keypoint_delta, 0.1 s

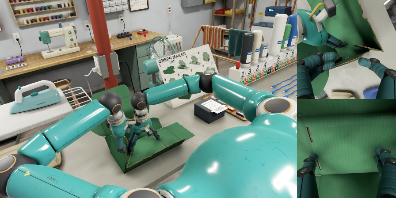R -81 659 738, -2 100 2, -85 -1 -52, 126, tips 0 -76 145, 12 75 146, -12 74 146. L -142 542 642, 3 94 35, -6 35 -93, 46, tips 0 33 130, 12 -29 130, -12 -31 132. Base. Camera 674, -5 49 87, 100 9 0

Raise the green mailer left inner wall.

R500509501494501494506500503t500507503i500498501m500499501 L468499483502499506500502495t500497499i500501500m500502499
